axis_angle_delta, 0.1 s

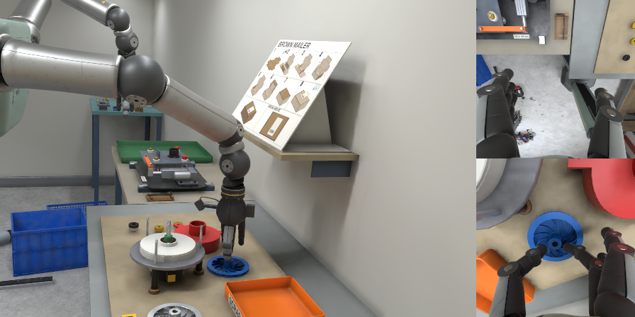R 655 -208 57, 1 -1 -100, 35 94 -1, 25, tips 0 -23 145, 23 78 145, 0 20 146, -23 79 144. L 398 392 322, 0 0 -100, 0 -100 0, 126, tips 0 76 145, 23 -74 147, 0 -74 147, -23 -74 147. Base. Camera 372 -1280 572, 25 94 -23, 97 -24 8

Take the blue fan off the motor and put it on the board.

right position: -2.2 -0.4 3.4; rotation: -0.05 0.20 0.98 1.8; gripper: 4.7; thumb: 0.0 -1.2 0.0; index: 0.0 1.6 -0.9; middle: 0.0 1.3 0.0; ring: 0.0 1.7 -1.0
left position: 0.0 0.0 0.0; rotation: 0.52 -0.85 0.08 0.1
base: 0.0 0.0 0.0
